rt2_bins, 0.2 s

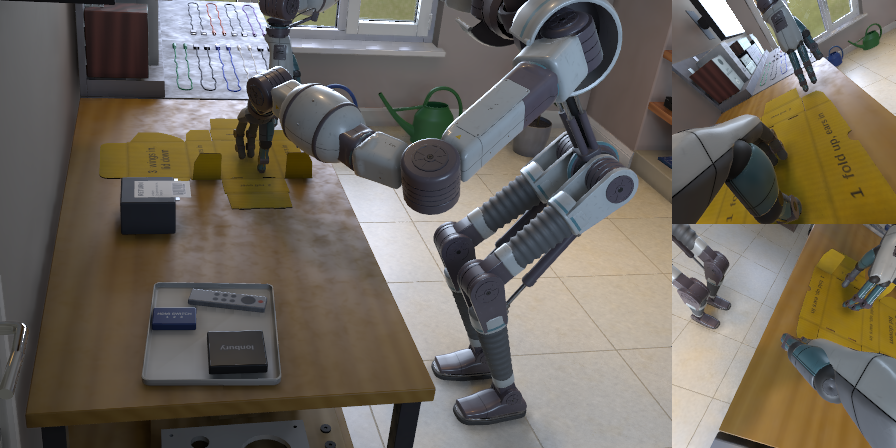R 601 -383 831, -12 -54 -83, 17 82 -55, 35, tips 72 128 91, 38 177 120, 6 189 126. L 729 -27 783, 0 0 -100, -26 97 0, 63, tips 22 -16 153, 30 -99 155, 6 -99 154. Base. Camera 1028 1817 1633, -24 -85 -48, -97 22 9

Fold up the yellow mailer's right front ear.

0 128 128 123 128 128 128 179 128 128 128 128 128 128 128 128 128 128 128 121 128 128 128 122 128 128 128 128 128 128 128 128 128 128 128 128
